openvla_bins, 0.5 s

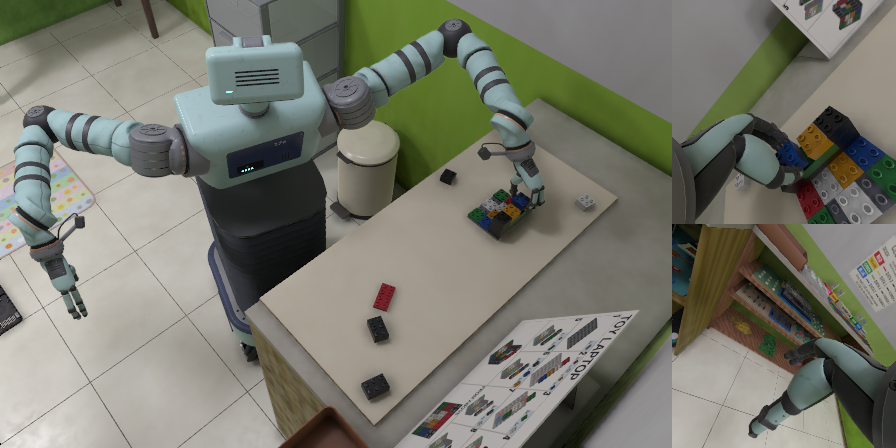R -576 160 1216, 0 60 80, 41 73 -55, 81, tips 13 -10 103, 18 89 104, 3 90 105. L 438 -55 1285, -1 60 80, -65 -61 45, 26, tips 13 -20 104, 19 -59 105, 5 -59 105. Base. Camera 1892, 0 -60 -80

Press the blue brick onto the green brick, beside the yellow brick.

128 128 128 128 128 128 255 128 128 128 128 128 128 128 128 128 127 130 128 127 127 129 35 128 128 128 128 128 128 128 128 128 128 128 128
